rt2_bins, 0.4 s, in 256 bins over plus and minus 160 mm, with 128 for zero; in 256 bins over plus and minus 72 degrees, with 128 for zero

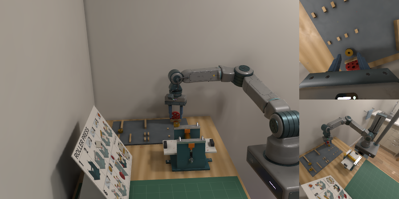R 461 -398 58, 0 1 -100, 91 -41 0, 46. Base. Camera 790 1139 753, -11 -93 -35, -99 14 -4

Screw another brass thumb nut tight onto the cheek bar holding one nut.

0 129 128 105 128 128 127 148 128 128 128
